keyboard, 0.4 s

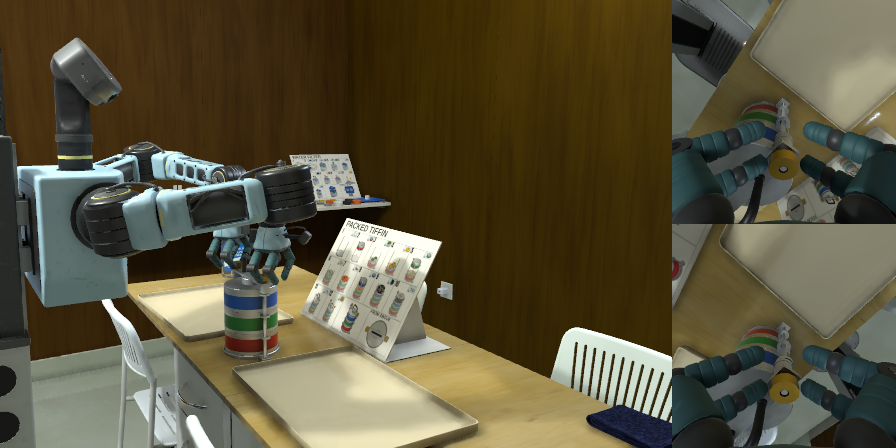R -137 348 1324, 0 100 0, -33 0 -94, 30, tips 19 -23 109, 19 23 109, -19 23 109, -19 -23 109. L -252 348 1469, 0 100 0, 33 -1 94, 30, tips 19 23 109, 19 -23 109, -19 -23 109, -19 23 109. Base. Camera 524, 0 16 99, 100 -1 0

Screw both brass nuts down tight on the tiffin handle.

R> d1 r1 q1 L> s1 q1
